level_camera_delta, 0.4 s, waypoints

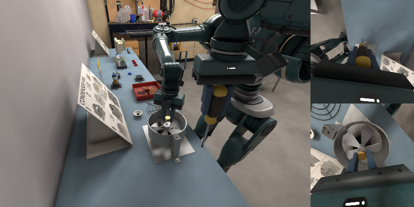R 52 387 461, -1 100 0, 93 1 -38, 24. L 135 196 269, 0 100 0, -100 0 -3, 29. Base. Camera 508, 0 56 83, 100 0 0

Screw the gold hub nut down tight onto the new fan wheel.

R499505500500500500476 L500500500500500500471 B500500500
